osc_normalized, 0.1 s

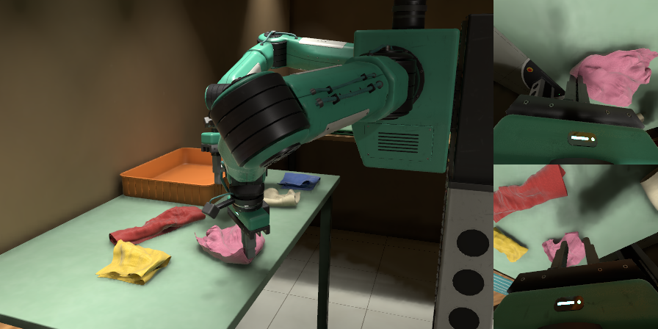R 476 97 134, -5 11 -99, -48 -88 -7, 32. L 334 288 35, 6 -21 -98, 74 -65 18, 2. Base. Camera -22 1191 489, 36 -90 -26, -93 -37 -1

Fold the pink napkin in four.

[0.015, 0.070, -0.014, -0.013, 0.019, -0.096, 0.43, 0.000, 0.000, 0.000, 0.000, 0.000, 0.000, 0.94, 0.000, 0.000, 0.000]
